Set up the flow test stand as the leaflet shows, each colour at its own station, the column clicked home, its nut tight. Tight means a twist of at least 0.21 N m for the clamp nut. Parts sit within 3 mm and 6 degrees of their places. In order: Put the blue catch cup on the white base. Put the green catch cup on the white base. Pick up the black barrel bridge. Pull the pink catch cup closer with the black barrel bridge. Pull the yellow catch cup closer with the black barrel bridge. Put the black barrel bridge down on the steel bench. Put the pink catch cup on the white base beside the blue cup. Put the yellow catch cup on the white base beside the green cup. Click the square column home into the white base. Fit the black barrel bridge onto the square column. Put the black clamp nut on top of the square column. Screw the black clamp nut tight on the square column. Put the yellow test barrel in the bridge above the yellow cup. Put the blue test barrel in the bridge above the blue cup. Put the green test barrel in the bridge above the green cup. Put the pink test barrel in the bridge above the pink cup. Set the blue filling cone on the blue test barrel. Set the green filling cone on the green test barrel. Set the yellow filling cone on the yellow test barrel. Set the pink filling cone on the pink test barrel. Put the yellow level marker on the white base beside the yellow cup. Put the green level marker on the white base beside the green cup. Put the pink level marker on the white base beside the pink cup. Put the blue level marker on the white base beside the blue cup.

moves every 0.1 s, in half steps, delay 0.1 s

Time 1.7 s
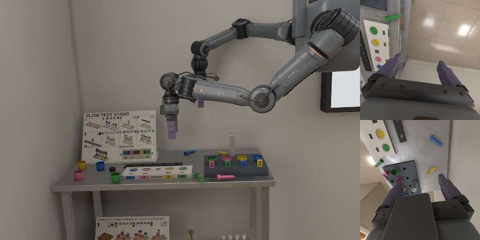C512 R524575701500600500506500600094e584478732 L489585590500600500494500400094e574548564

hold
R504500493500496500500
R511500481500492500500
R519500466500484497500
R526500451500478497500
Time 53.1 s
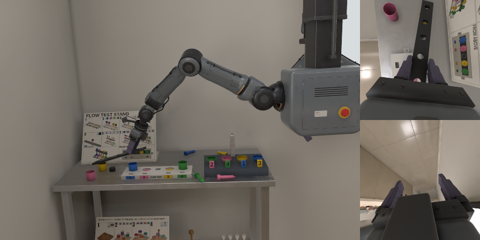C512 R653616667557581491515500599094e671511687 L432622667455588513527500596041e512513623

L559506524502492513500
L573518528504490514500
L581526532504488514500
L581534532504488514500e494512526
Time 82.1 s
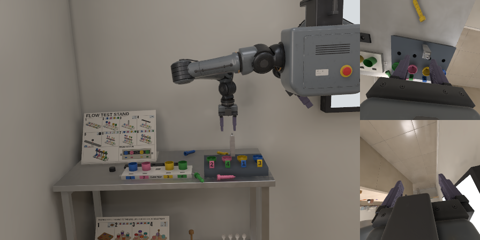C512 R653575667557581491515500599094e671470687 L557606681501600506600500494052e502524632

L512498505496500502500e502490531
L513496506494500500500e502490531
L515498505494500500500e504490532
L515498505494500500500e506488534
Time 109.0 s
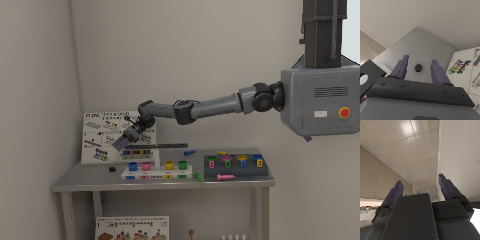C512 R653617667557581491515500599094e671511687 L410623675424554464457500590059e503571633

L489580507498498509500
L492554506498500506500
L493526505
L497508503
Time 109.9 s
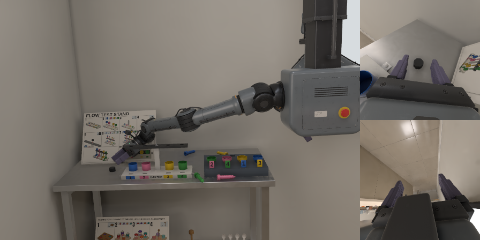C512 R653617667557581491515500599094e671511687 L407639676423550461455500589059e506581638

L482530493
L485530493
L487524494
L490518497
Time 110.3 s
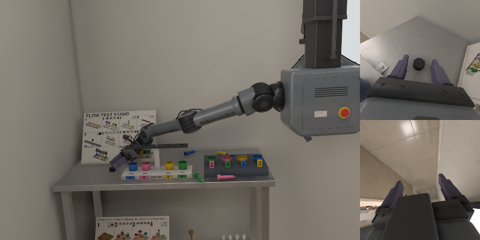C512 R653617667557581491515500599094e671511687 L403645674423550461455500589059e508584642

L494510498
L497504497
hold
hold
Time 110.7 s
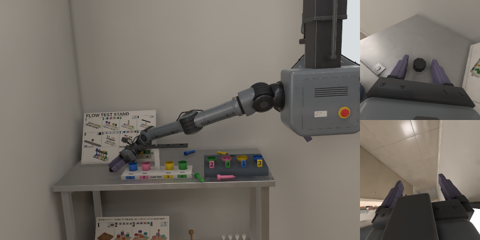C512 R653617667557581491515500599094e671511687 L402647673423550461455500589059e509585643

L500500503500500500460
L502500501500500500460
L500500500500500500460
hold
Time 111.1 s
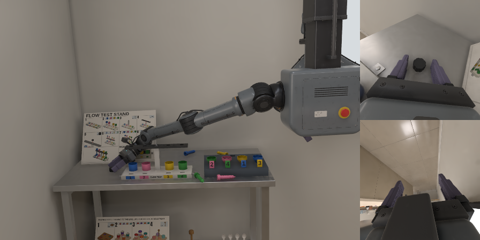C512 R653617667557581491515500599094e671511687 L402647673422550461455500589059e509585643

hold
L502500501500500500460
L502500501500500500467
L500500500
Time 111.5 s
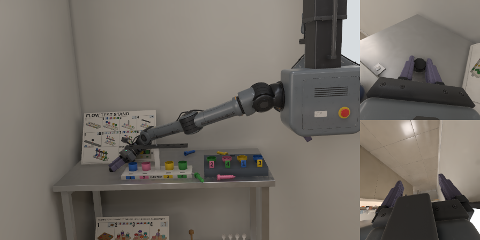C512 R653617667557581491515500599094e671511687 L402647673423550461455500589031e509585643

hold
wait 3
L502494501
L504486501
L506470502
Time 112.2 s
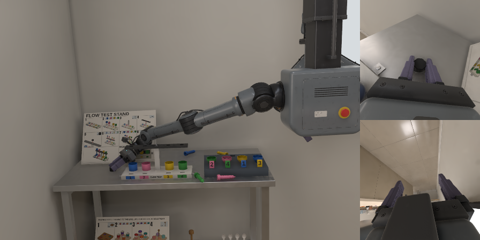C512 R653617667557581491515500599094e671511687 L403646674422550461455500590031e508584642

L509454502
L514434499500502500500
L518416494500504500500
L522402493500506500500
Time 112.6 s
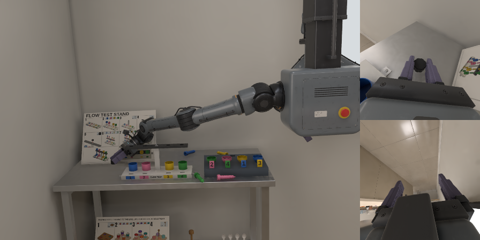C512 R653617667557581491515500599094e671511687 L405635674422550463457500590031e505579637

L529398491498508499500
L542406488500510497500
L554418486501514498500e490374468
L570442483500516500500e504346477
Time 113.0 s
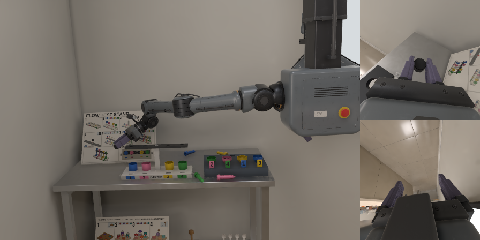C512 R653617667557581491515500599094e671511687 L413614673419550470465499594031e501563628

L580464471498516499500
L593484469497520497500
L598490465500522497500
L602494464500524497500
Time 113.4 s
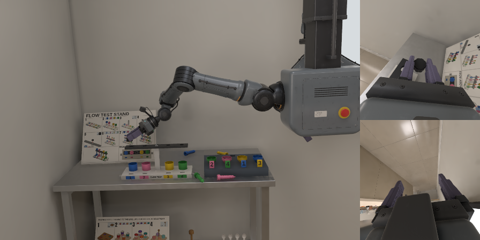C512 R653617667558581491516500599094e671511687 L431606667414549482479500598031e504532623

L602494466500524497500
L600498469500524497500
L596500471500524497500
L576504478498518499500
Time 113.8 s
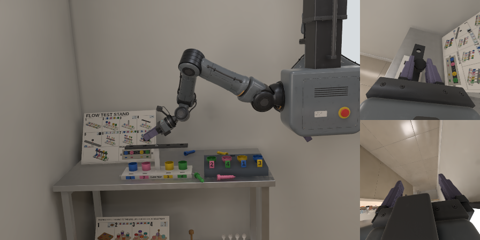C512 R653617667557581491515500599094e671511687 L453605660413550498498500600031e512515614

L551506486500512500500
L526504494
hold
hold
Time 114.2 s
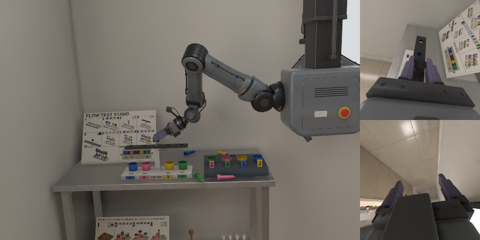C512 R653617667557581491515500599094e671511687 L463606658413550505506500600031e515510610

hold
L500504500
L500508500
L500510500
L500510500
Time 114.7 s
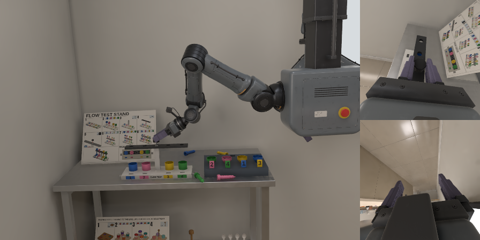C512 R653617667557581491515500599094e671511687 L463607658413550505506500600031e515511611

L498510499
L500510500
L500510500
L500510500
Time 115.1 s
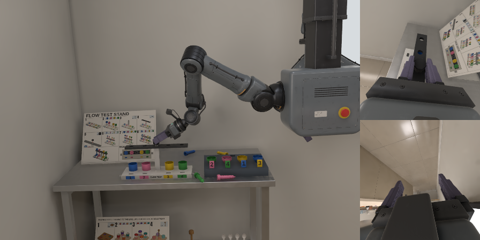C512 R653617667557581491515500599094e671511687 L463609658413550505506500600031e514512612

L500508500
hold
hold
L500500500
hold
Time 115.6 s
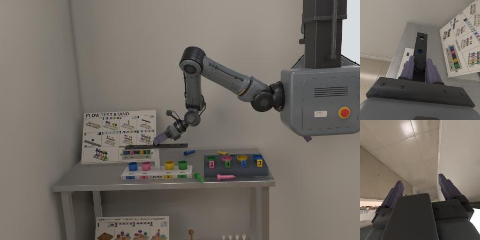C512 R653617667557581491515500599094e671511687 L463610658413550505506500600031e513513612

hold
hold
L500500500500500500512
hold
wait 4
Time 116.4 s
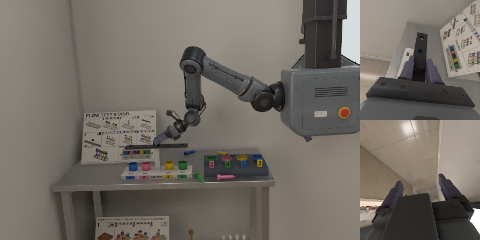C512 R653617667557581491515500599094e671511687 L463610658413550505506500600039e513513612

hold
L500504500500500494500
L500506500500500487500
L500506500500500479500
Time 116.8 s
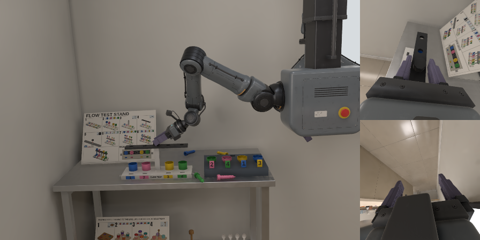C512 R653617667557581491515500599094e671511687 L463610658415552505505500600043e514511610

L501506498496500471500
L502504501497502466500
L502504501500502463500
L503504500498500462500
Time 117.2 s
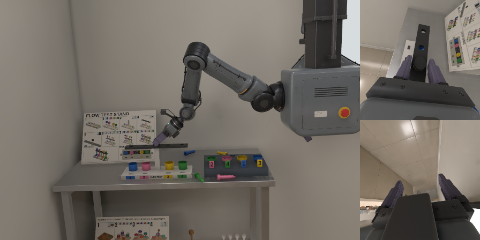C512 R653617667557581491515500599094e671511687 L463612658428570504506500600043e519507603

L503504500498500462500
L502502501497500463500
L503502500497500463500
L503504500498500462500
